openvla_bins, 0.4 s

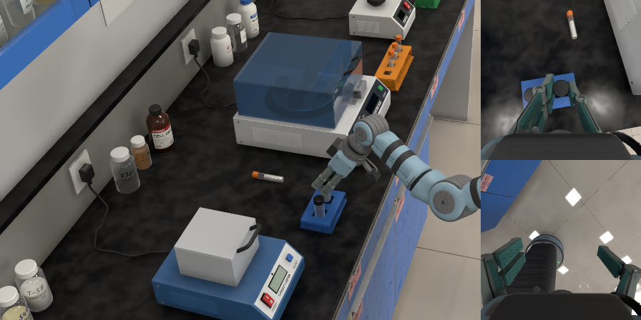R 860 -217 2057, 12 78 61, 92 -32 23, 120. L 206 55 1933, -35 52 78, 53 -57 62, 24. Camera 1329, -12 -78 -61

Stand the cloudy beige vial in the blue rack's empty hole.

128 128 128 128 128 128 255 129 134 132 128 128 128 37
